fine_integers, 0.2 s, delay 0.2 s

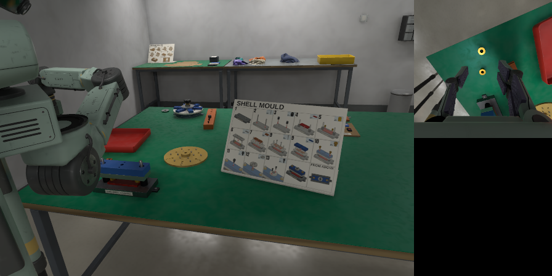R 273 598 161, 0 0 -100, 95 32 0, 61. Base. Camera 175 -610 552, 53 76 -38, 81 -59 -5
27267,59850,16062,-18344,-25484,66,6096,0,0,0

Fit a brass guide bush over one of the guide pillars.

27311,59821,16071,-18339,-25476,59,6096,-606,876,-74
